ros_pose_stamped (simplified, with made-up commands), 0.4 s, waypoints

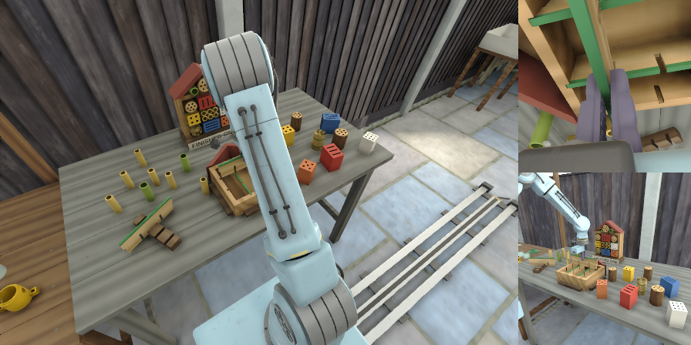R 556 -135 123, 0 0 -100, -100 -1 0, 5. Base. Camera 7 143 716, 57 -35 -74, -53 -85 0
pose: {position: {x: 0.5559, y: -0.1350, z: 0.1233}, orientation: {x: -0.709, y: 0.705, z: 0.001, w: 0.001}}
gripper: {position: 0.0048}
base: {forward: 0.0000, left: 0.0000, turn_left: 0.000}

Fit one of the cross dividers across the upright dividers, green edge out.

pose: {position: {x: 0.5573, y: -0.1344, z: 0.1136}, orientation: {x: -0.709, y: 0.705, z: 0.001, w: 0.001}}
gripper: {position: 0.0000}
